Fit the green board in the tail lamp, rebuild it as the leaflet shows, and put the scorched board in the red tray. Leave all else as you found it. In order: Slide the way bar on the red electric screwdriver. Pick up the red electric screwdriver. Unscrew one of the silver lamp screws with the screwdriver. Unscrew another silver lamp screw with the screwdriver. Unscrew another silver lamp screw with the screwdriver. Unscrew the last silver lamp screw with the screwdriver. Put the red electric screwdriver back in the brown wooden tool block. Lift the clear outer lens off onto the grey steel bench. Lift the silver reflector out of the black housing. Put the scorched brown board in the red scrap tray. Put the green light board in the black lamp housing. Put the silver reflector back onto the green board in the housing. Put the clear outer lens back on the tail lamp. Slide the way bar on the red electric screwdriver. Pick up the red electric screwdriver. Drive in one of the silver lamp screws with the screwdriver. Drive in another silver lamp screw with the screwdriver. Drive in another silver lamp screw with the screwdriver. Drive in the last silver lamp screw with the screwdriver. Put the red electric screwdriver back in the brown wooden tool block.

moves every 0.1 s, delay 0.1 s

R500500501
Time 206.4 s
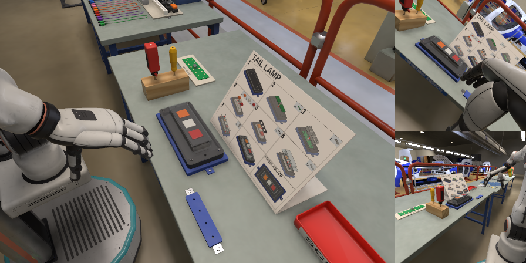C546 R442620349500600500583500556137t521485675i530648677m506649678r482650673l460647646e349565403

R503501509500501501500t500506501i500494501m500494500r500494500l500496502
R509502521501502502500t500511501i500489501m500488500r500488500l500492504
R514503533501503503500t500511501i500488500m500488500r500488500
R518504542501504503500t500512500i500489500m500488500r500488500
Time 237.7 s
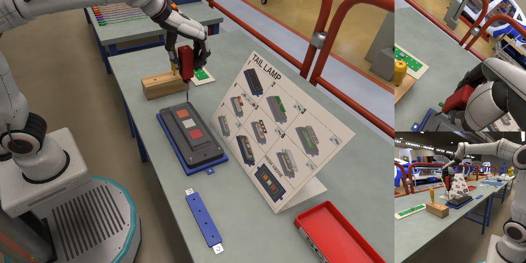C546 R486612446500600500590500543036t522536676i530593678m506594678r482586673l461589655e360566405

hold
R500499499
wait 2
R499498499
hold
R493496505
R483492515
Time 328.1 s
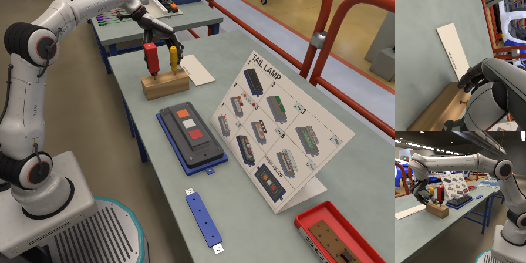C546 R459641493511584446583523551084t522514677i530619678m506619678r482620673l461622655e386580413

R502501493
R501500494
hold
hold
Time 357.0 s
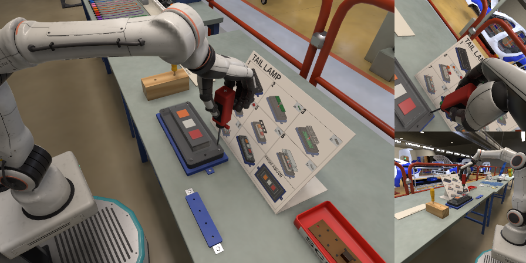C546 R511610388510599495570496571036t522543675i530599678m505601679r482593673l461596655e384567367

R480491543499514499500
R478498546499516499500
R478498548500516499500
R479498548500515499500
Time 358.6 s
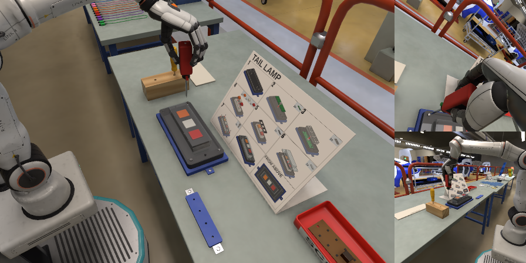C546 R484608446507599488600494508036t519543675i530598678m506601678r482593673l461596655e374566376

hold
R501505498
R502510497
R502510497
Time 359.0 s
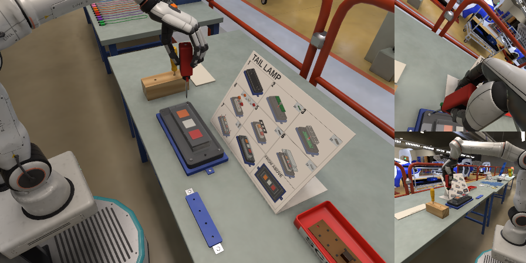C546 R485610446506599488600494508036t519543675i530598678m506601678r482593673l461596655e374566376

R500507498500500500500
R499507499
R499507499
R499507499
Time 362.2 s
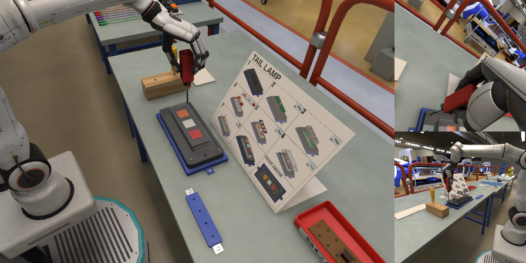C546 R485616446508599489599493509036t513542674i530596678m507603678r482593673l461596655e373566375

Rt515533489i499483495
hold
Rt520534489i499485496
hold
hold
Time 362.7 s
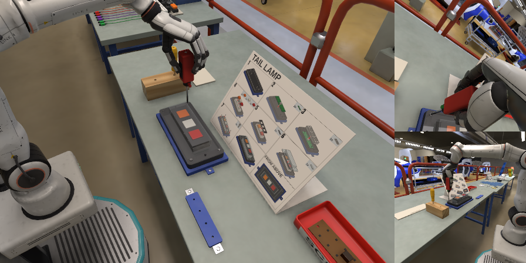C546 R485616446508599489599493511036t510541674i531594677m507603678r482593673l461596655e373566375

R499504498500496502500t521535489i498485496
R499501498500489502500
R499499498500487501500t520536488m498487497
R499498499500487500500
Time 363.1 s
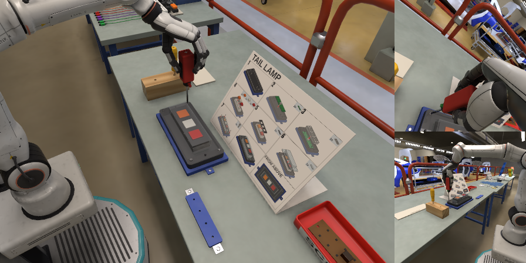C546 R485615445508599489597494523037t515541675i530596678m507602678r482593673l461596655e372565373

R499497499500486500500t516535487i499481495
R499497498501486500500
R500496498501487500500
R499496498501486500500t507533488i499478494m500490497
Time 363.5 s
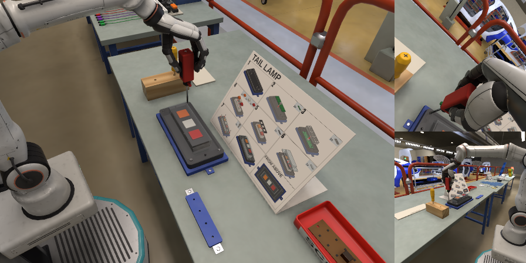C546 R485615445510599491589495545036t524542675i530599679m505600678r482593673l461596655e369565371

R499496498501485500500
R499496498501485500500t502533488i499476493m501492497
R500498498501486500500
R500499498501486500500t500533488
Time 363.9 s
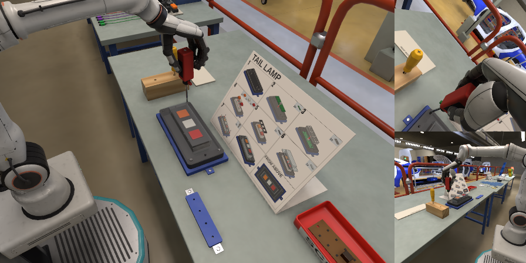C546 R485614445512599494576495565036t527542675i530599679m505599678r482593673l461596655e369565370

R500499498501491500500
hold
R499498499t500532488
hold
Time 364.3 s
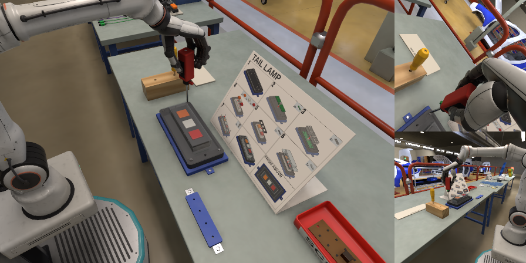C546 R485614445512599496568495573036t525542675i530599679m506599678r482593673l461596655e369565370

hold
R499494500
R497490502500501499500
R486488513500506499500t501532488i499477493
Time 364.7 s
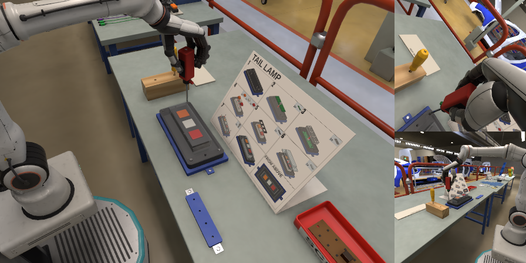C546 R485613445512599496569495572036t523543675i530599679m506600678r482593673l461596655e370565370

R473487525500510499500
R464485532500513499500
R462485534500514499500
R462485535500514499500t501531489m501489497
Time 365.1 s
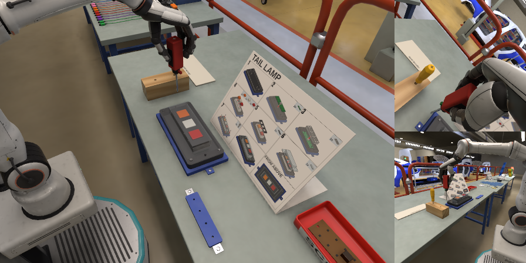C546 R473608456513599494580494560036t521543675i529599678m506601678r482593673l461596655e366565369

R462486536500514500500
R463488536500514500500
R466491533500514500500
R474501524499510501500
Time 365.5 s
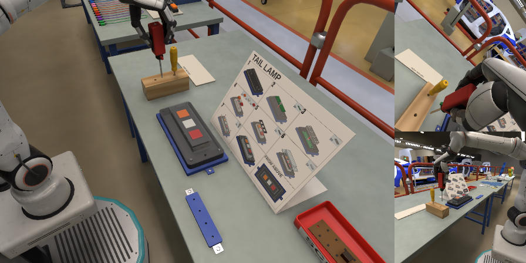C546 R457602471513599492591492540036t520542675i529598678m506601678r482593673l461596655e368565372

R484509514499505501500
R493509505500502502500
hold
hold
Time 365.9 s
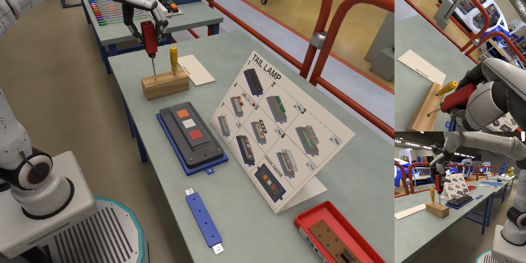C546 R451605477511599490594492533036t520542675i529598678m506601678r482593673l461596655e370566377

Rt502532488i500478494
hold
hold
hold
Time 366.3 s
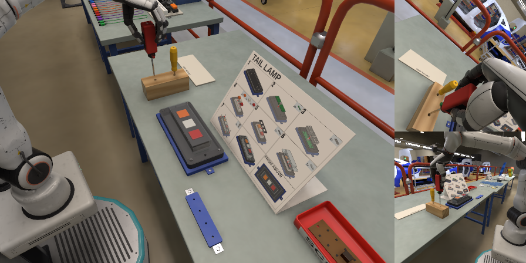C546 R451605477511599490594493533036t519543675i530598678m506601679r482593673l461596655e370566377

R501499498
hold
R500498498
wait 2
R500503499499500499500
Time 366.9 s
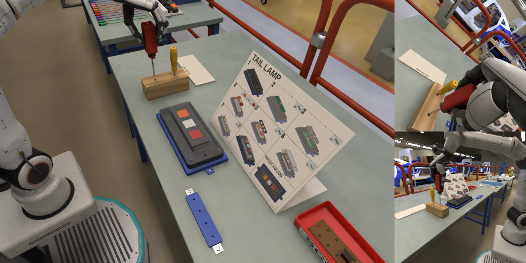C546 R451605477511599490594493533036t519543675i531598678m506602679r482593673l461596655e370566377

R499507499498501498500
R499511499
R499513499499500499500
R500516498
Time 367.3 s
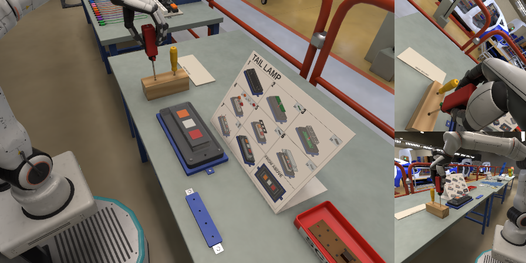C546 R451609477512599488594492532036t519543675i531598678m506602679r482593673l461596655e370566377

R500519498
R500522498
R500525499
R500520499
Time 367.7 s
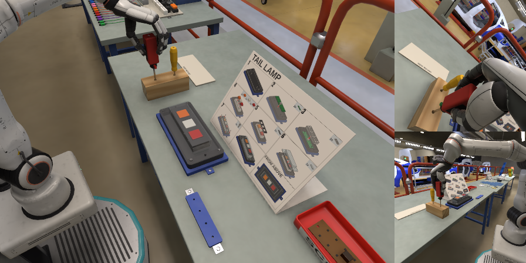C546 R451618476513598488594492533036t519543675i531598678m506602679r482593673l461596655e369565376

R499514498
R499505498
hold
R500498499
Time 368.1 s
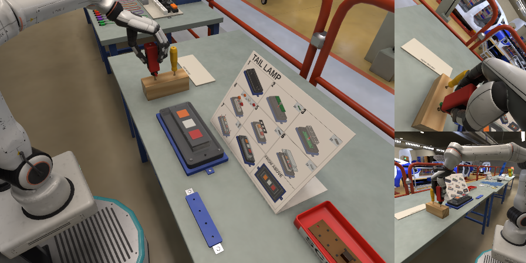C546 R451625476513598488594492533036t519543675i531598678m506602679r482593673l461596655e369565375

hold
R500499499t502524492i499484496m500490497
Rt501508498i500494499m500497499
Rt500499500i500501500m500501500l500501500
Rt500499500m500501500r500502500l500502500
Rt500499500i500502500m500502500r500503500l500503500
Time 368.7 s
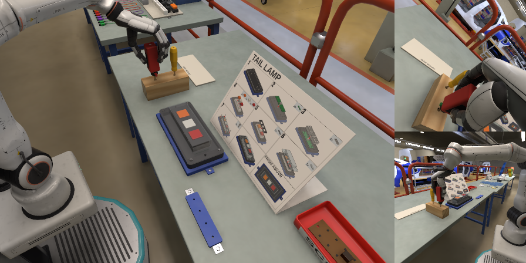C546 R451625476513598488594492533040t519540675i531600679m506603679r482593673l461597655e369565375

Rt500499500i500502500m500502500r500504500l500503500
Rt500493500i500505500m500505500r500507500l500507500
Rt502490500i499505499m500505499r500509500l500508500
Rt502491501i499502499m499501499
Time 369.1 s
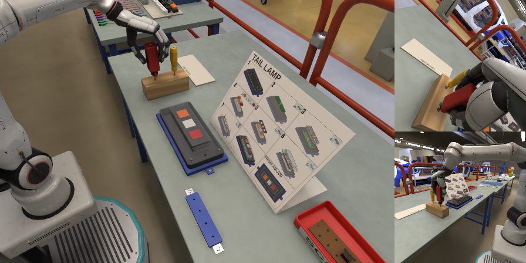C546 R451625476513598488594492533049t518536675i531604679m506607679r482600673l461603655e369565375

Rm499498499l500503500
Rt501498501i500499500m500496500
Rm500497500
hold
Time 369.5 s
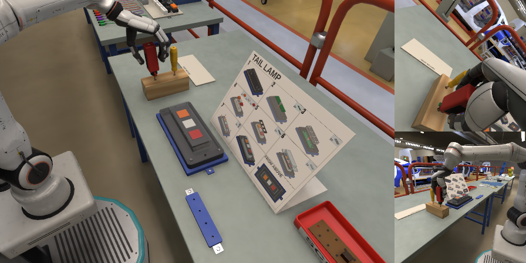C546 R451625476513598488594492533055t521529676i530604678m506605678r482605673l461608655e369565375

hold
R500485499
R500469499
R500457499
R499456497t501497500i500503500m500503500r500503500l500503500
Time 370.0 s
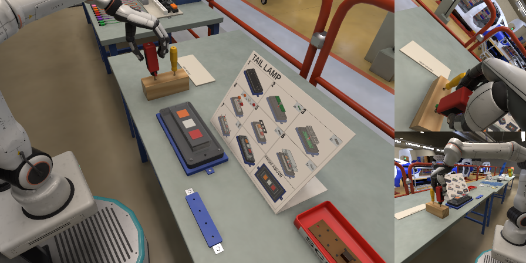C546 R451618476513598488594492532055t521529677i530604678m506604678r482605673l461608655e369565375

R492459489t501492500i500509500m500509500r500509500l500509500
R483467480t500486500i500514500m500514500r500513500l501510500
R476479472t500485500i500514500m500514500r500514500l500513500
R472487466
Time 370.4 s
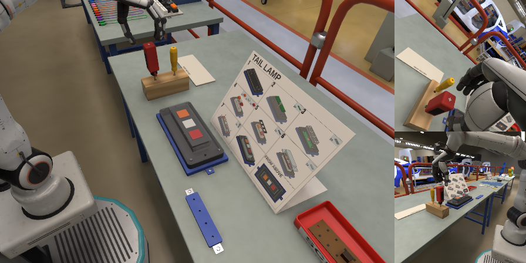C546 R447601472513598488594492532071t521521677i530613678m506613678r482614673l461616655e368565373

R470493464
R471494465l500502500
R475495471
R482497478
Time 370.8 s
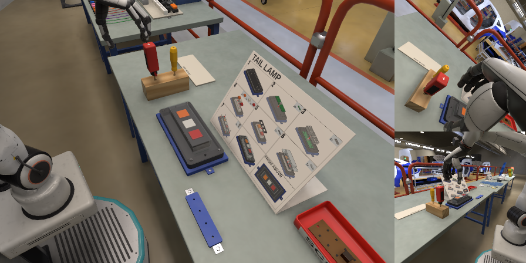C546 R435597457514598489594491533090t521511677i530622678m506622678r482623673l461625655e361566357

R491499488
hold
R500500500
hold
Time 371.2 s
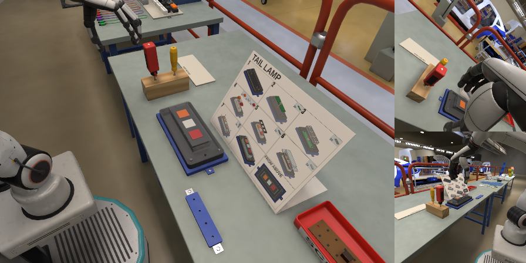C546 R430596451513598489594491533090t521510677i530622678m506622678r482623673l461626655e360567350

R500500499
hold
hold
hold
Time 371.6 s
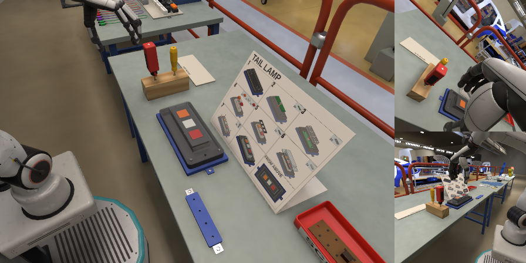C546 R430597451513598488594492532090t521510677i530622678m506622678r482623673l461626655e360567351

hold
hold
hold
hold
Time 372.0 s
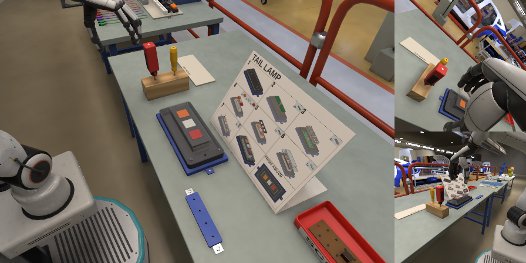C546 R430597451513598488594492532090t521510677i530622678m506622678r482623673l461626655e360567351

done
